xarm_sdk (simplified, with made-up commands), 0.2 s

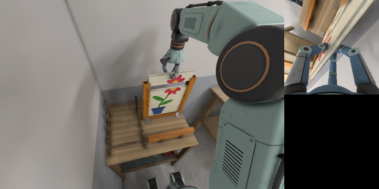R 494 -56 397, -1 -1 -100, 100 1 -1, 9, tips 0 -17 145, 5 9 142, -5 9 142. Base. Head -12 46. Camera 55 194 739, 68 -14 -72, -20 -98 0
arm.set_servo_cartesian([493.7, -56.0, 396.7, -179.6, 0.7, 90.8])
arm.set_gripper_position(51)
arm.move_thumb(0.0, -16.9, 145.3)
arm.move_index(4.9, 8.6, 142.1)
arm.move_middle(-5.0, 8.7, 141.6)
base.move(0.0, 0.0, 0.0)
head.move(-11.5, 45.9)

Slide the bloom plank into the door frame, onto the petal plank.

arm.set_servo_cartesian([493.7, -56.0, 389.7, -179.6, 0.7, 90.8])
arm.set_gripper_position(198)
arm.move_thumb(0.0, 17.1, 121.3)
arm.move_index(-25.1, -14.3, 108.6)
arm.move_middle(23.9, -13.3, 110.6)
base.move(-0.2, -0.1, 0.0)
head.move(-11.7, 45.9)
